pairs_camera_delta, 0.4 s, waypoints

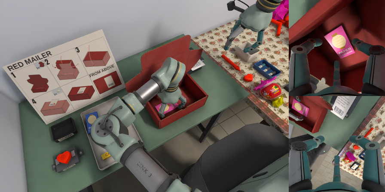R 350 -201 645, -13 49 86, 87 -36 34, 74, tips 0 -45 146, 39 23 146, -39 23 146. L 108 46 761, 7 54 84, -46 -73 51, 86, tips 0 52 147, 44 -26 147, -44 -25 147. Base. Camera 707, -8 -55 -83

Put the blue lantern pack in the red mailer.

R: position x=+0 y=+0 z=+0 rotation rx=+0.1 ry=+0.1 rz=+0.0 grip=+1 thumb thumb_x=+0 thumb_y=+0 thumb_z=+0 index index_x=+0 index_y=+0 index_z=+0 middle middle_x=+0 middle_y=+0 middle_z=+0 | L: position x=-63 y=-34 z=-103 rotation rx=+0.5 ry=+3.5 rz=+5.5 grip=-6 thumb thumb_x=+0 thumb_y=-3 thumb_z=+0 index index_x=-1 index_y=+1 index_z=+0 middle middle_x=+2 middle_y=+1 middle_z=+0 | base forward=+0 left=+0 turn_left=+0.0
